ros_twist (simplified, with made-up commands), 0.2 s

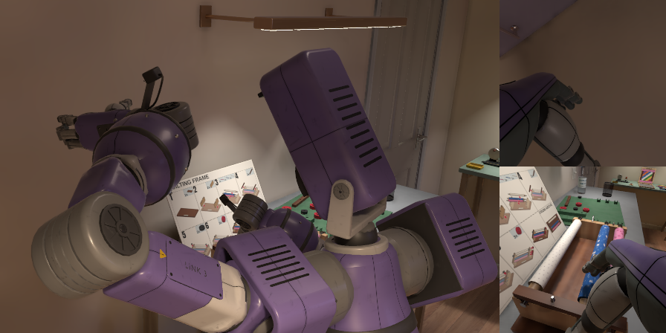R 591 -158 139, 46 12 -88, 27 -96 0, 96, tips 15 -12 123, 21 101 126, 4 105 126, -12 106 122. L 407 301 589, 96 -27 0, -26 -93 28, 96, tips 15 12 123, 21 -106 124, 4 -106 125, -13 -107 122. Base. Camera -537 607 805, 79 -54 -30, -55 -83 4

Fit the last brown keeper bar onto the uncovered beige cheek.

right_twist: {linear: {x: -0.004, y: -0.116, z: 0.097}, angular: {x: -0.14, y: 0.13, z: 0.49}}
right_gripper: {position: 0.081}
right_thumb: {thumb_x: 0.000, thumb_y: 0.050, thumb_z: 0.006}
right_index: {index_x: 0.002, index_y: -0.045, index_z: 0.003}
right_middle: {middle_x: 0.000, middle_y: -0.038, middle_z: -0.002}
right_ring: {ring_x: 0.000, ring_y: -0.049, ring_z: -0.001}
left_twist: {linear: {x: 0.000, y: 0.000, z: 0.000}, angular: {x: 0.00, y: 0.00, z: 0.00}}
left_gripper: {position: 0.096}
left_thumb: {thumb_x: 0.000, thumb_y: 0.000, thumb_z: 0.000}
left_index: {index_x: 0.000, index_y: 0.000, index_z: 0.000}
left_middle: {middle_x: 0.000, middle_y: 0.000, middle_z: 0.000}
left_ring: {ring_x: 0.000, ring_y: 0.000, ring_z: 0.000}
cmd_vel: {linear: {x: 0.000, y: 0.000}, angular: {z: 0.00}}
